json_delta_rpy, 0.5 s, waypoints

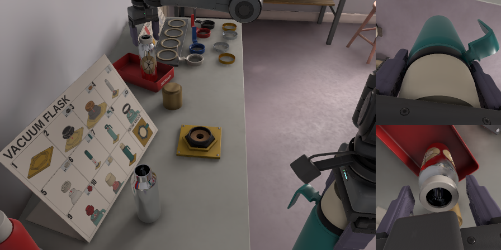R 149 -656 180, 0 0 -100, -94 35 0, 73. L 545 149 304, 0 0 -100, -85 -53 0, 79. Base. Camera 883 125 738, -57 -45 -68, -62 78 0

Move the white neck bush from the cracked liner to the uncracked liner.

{"right": {"position": {"x": 0.5, "y": 0.6, "z": 2.2}, "rotation": {"roll": 0.1, "pitch": 0.0, "yaw": 0.0}, "grip": 0.48}, "left": {"position": {"x": 0.2, "y": 0.1, "z": 1.1}, "grip": 0.76}, "base": {"forward": -0.1, "left": 0.0, "turn_left": 0.0}}
